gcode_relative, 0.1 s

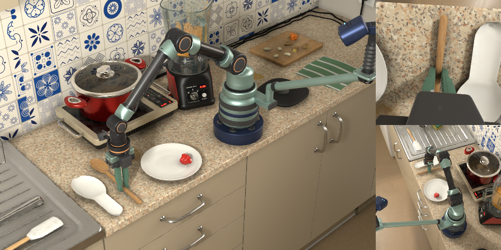R 490 -13 15, 0 0 -100, 100 -4 0, 11. Camera 1308 1267 1265, -54 -63 -56, -76 66 -2

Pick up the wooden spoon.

G91 G1 X-10.8 Y8.7 Z8.8 A0.0 B0.0 C-1.8 S0.0
